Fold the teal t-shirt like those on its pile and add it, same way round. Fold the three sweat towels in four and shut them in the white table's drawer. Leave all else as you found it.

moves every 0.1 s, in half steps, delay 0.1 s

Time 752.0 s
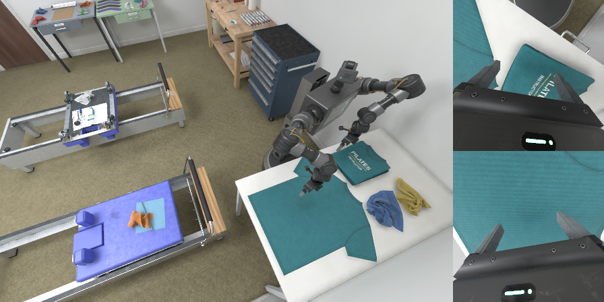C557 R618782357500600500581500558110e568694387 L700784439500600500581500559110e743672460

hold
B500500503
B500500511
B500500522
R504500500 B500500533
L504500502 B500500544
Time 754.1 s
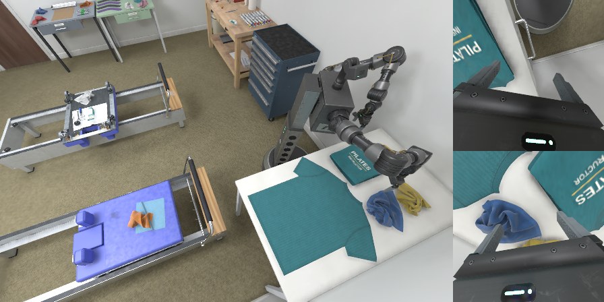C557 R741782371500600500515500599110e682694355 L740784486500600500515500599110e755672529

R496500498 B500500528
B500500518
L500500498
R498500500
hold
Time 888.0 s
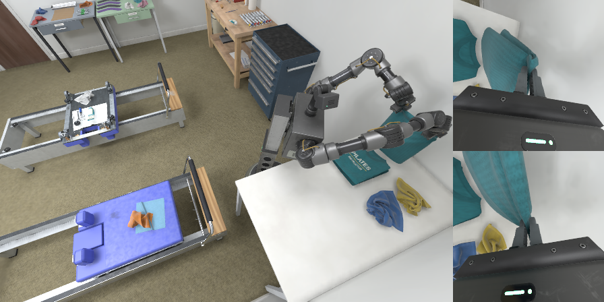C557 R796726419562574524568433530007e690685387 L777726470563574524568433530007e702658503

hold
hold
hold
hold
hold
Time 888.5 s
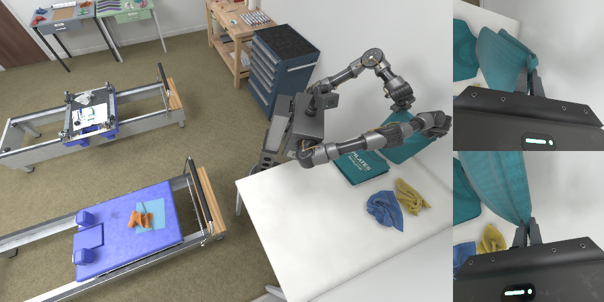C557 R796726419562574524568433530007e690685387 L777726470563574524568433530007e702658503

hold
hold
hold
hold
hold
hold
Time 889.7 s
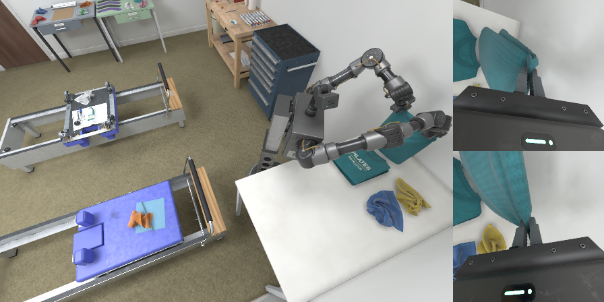C557 R796726419562574524568433530007e690685387 L777726470563574524568433530007e702658503

R476526490498502502500 L476526490
R470532486 L470532488500500502500
R468534486 L466536488500500502500
R466534488 L466536488498500502500
R466536488500498502500 L466536486e502502488
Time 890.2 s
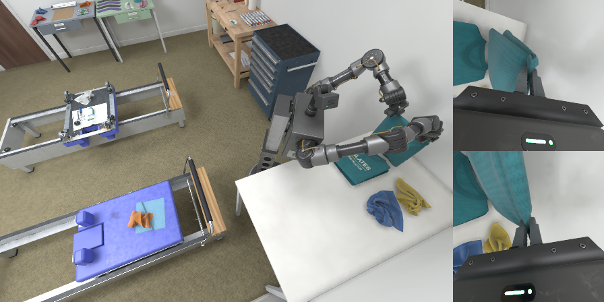C557 R790734417562575523569434530007e687682378 L770734467561576524569435530007e703659502

R466536486 L466536488500498502500e500502484
R466536486500500502500 L466536486e502506482
R466536486500500502500 L466538486500500502500e504508484
R466536486498500502500 L466536486498500502500e504506486
R466536488498500504500 L466534488498500504500
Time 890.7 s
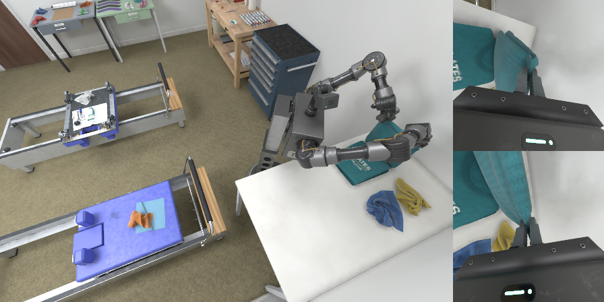C557 R781744413561576523570435530007e685682366 L761744464560577523570436530007e704660498

R466536486498500504500 L464534486498500504500
R464536486498500504500 L464536486498500504500
R464534484498500504500 L464536486498500504500
R464534486498500504500 L464536486498500504500
R466536486498500504500 L464534486498500504500
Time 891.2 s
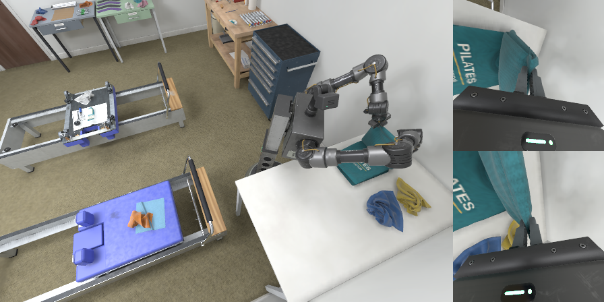C557 R772753409558579522572438531007e683682359 L752753460557579522572439532007e705662494

R466536486498500504500 L464534486500500504500
R464534486498498504500 L464534486500498504500
R464536486498498504500 L464536486498498504500
R466534486500500504500 L466534486498500504500e502510476
R464536488500500506500 L464536488498500506500e500510476
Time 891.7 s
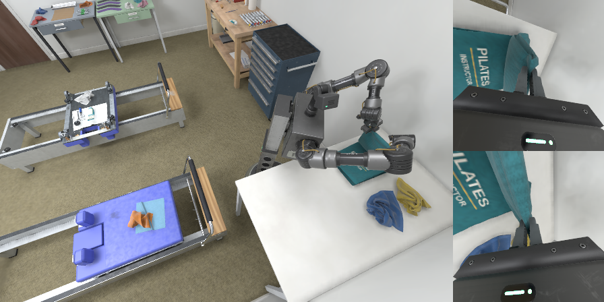C557 R763763405555581521574441532007e682684353 L743762456555581521574442533007e707666488

R464534486498500504500 L464536488498500508500
R464536486498500504500 L464536486498502510500
R466536486498500504500 L464536484496502510500
R466536486498500504500 L464536486496502510500
R464536486498500504500 L464536486498502510500
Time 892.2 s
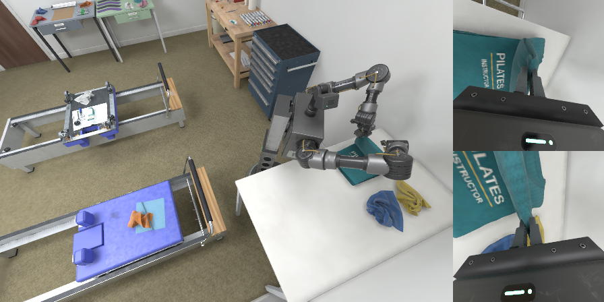C557 R754772402552583520576444533007e680686347 L734772452549585519579448533007e708670482

R464536486498500506500 L466534486498502510500
R464536486 L466534486498502510500
R466536486498500504500 L464534486496502512500
R466536486498500504500 L464536486496502512500
R466534486498500504500 L466534488498502510500
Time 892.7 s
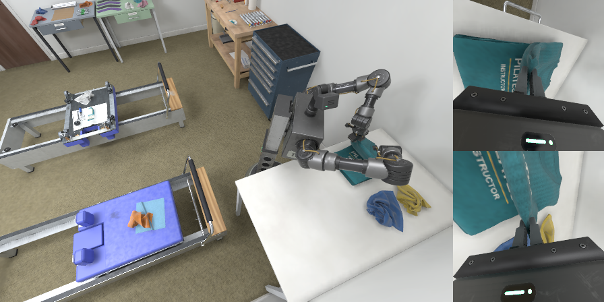C557 R745781398549585518578447533007e680690343 L725781449541590516584456532007e711675478

R472528490498498504500e500522480 L472528490498502508500e504516484
R480520492e500524480 L480520492498502506500e502508490
R488510494500500502500e500516488 L488510496
R496504498 L496504500
hold
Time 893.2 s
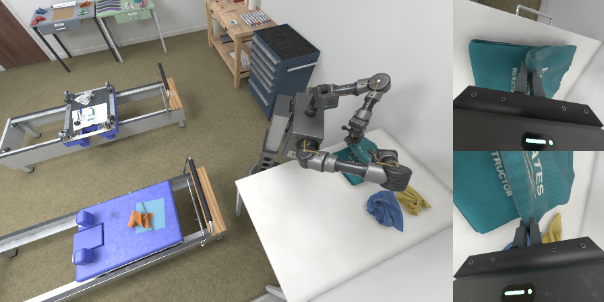C557 R740787396547586518579450534007e680694338 L720787447537592514587461531007e713679475

hold
hold
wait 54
R498500500 L498500500
R494504498 L494506498500500502500
R486512494498500502500 L486512494
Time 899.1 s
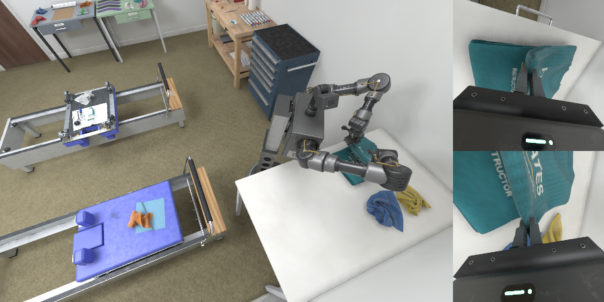C557 R740787396547586518579450534007e680695338 L720787447536592514587461531007e713679475

R478520490 L480520490498502504500
R472526488498498504500 L474526488498502506500
R470530488498498504500 L472530486498502506500
R470532488498500506500 L472532486498502506500
R472532488 L472532488498502506500
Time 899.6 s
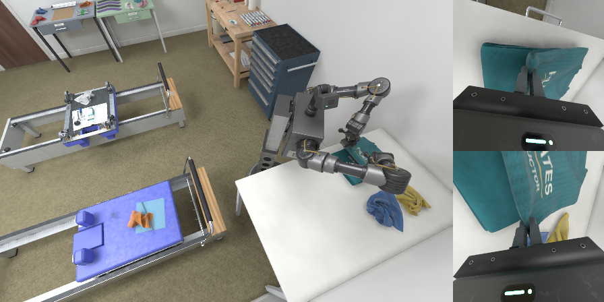C557 R734793393545588517580452535007e679697336 L714793444533594513589465530007e713683471

R474530488498500504500 L472532490498502506500
R472532490498498506500 L472532490498502506500
R474532490498500506500e502528488 L474532490500502506500
R474532490498500506500e500536482 L474532490498502506500e510538484
R474532490498500506500e502534486 L476532490498502506500e516548490
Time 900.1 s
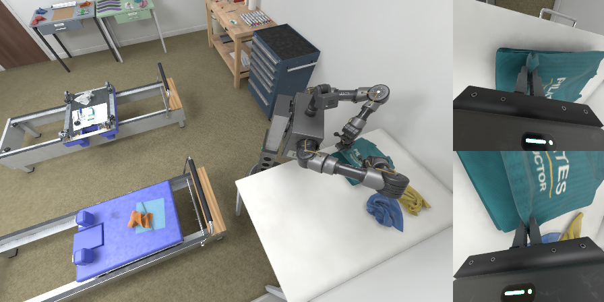C557 R727802390541590516583456535007e679702333 L707802441529595511591469529007e715690465

R480526492498500506500 L480526492498502506500e516540496
R486520494 L486520494
R492510496498500502500 L492510498
L494504500500500502500
hold
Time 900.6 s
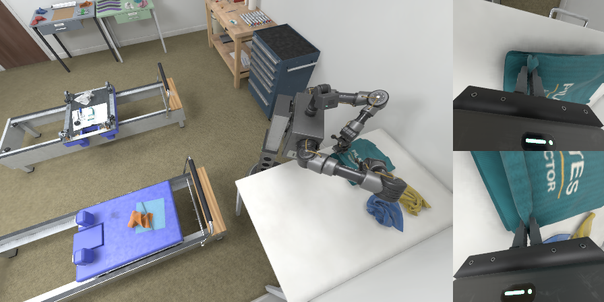C557 R723807389538591514584459536007e679708330 L704807439526596510592472528007e717698463

R498502500
hold
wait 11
R494500498498500504513 L496500498500502504513
R488500496498500510529 L490498496498504508529
R482498496496498514500 L484496496496508512500
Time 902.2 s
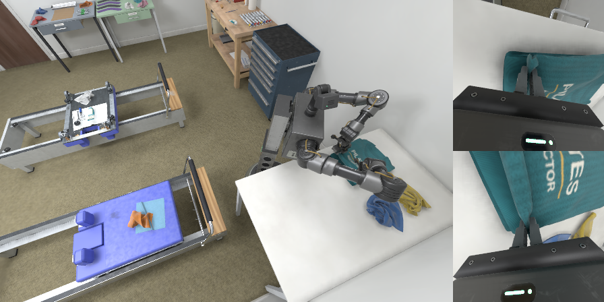C557 R723807388537592514584460536007e680708331 L703807439525596510592473528011e717698464

R480494494494500518530 L482494494496510514519
R478492492490500522500 L478492492496508516500
R478492492490500524500 L476492492496504518500
R474494492490500526500 L474494490494506520500
R474496490490500528500 L474498490494508518500
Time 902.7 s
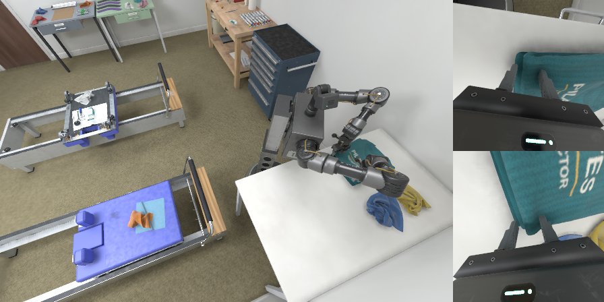C557 R717806387521597508589477538044e681703335 L698805437513599505596486523044e721698469

R474498490490500528500 L472498490494510516500
R474494492490500526500 L472494492494510514500
R480480494494500516500 L480480494496510508500
R488462496 L488464496500508504500
R498442500 L500444500500506500500
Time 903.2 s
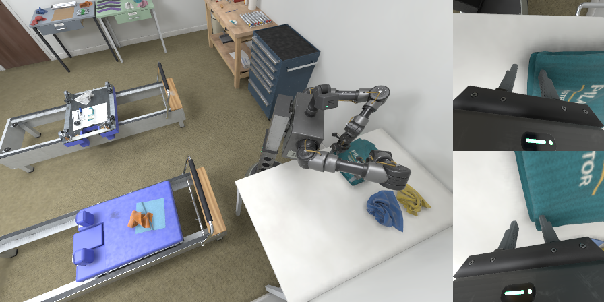C557 R711804384500600500592500539044e683699341 L692803435500600500599500515044e724699475

R508428504e480446512 L510428504500502500500
R522420508 L522418508
R530422512 L528422512e486438550
R522450510 L520452508
L508482502
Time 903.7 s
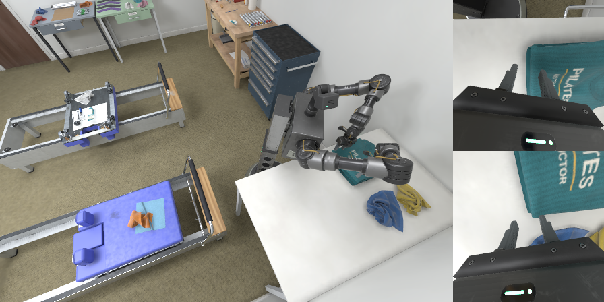C557 R714786386500600500592500539044e678686343 L695785436500600500599500512044e721686484

hold
hold
hold
hold
hold
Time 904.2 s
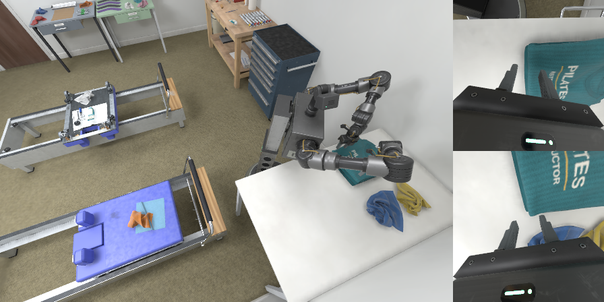C557 R715783386500600500592500539044e678685344 L696783436500600500599500512044e720684486

R500500500 L500500502
R500500500
hold
hold
R514500502500502498497 L510500510500500500497
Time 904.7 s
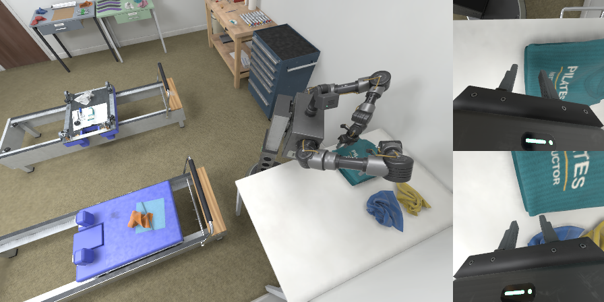C557 R715783386500600500592500539044e678685344 L696783437500600500599500512044e720684486

R532500500500502496491 L524500520
R552502502502504494500 L542502536500502500493
R566502502504506492493 L554504546500502500487
R572504502504508490500 L558504550500502500500
R572506502504508488494 L558504548500502500493
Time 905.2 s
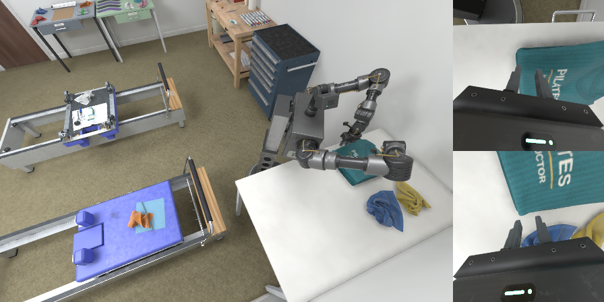C557 R725784386504600502593496537028e681687347 L704784443500600500599500511028e723685495

R572506504504508488500 L558506548e510504560
R572506504504508488493 L558506548500502498494
R574508506504506488500 L560508546
R574510506504506488495 L560510548500502500495
R574510506504508490500 L560512546
